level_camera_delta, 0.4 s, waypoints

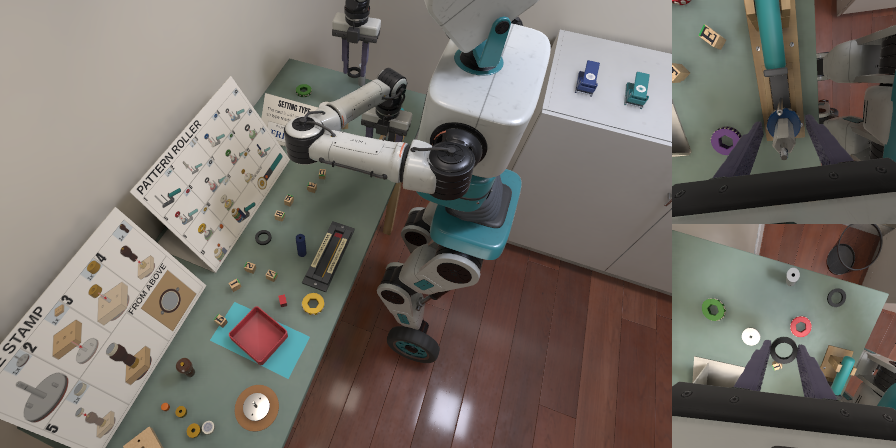R 59 889 1156, 0 100 0, 96 0 -27, 42. L 139 1000 911, 0 100 0, 94 0 -35, 70. Base. Camera 1859, 0 83 55, 100 0 0

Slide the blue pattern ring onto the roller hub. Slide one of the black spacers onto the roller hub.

R500500498500500500490 L492400494500513500490 B500500500
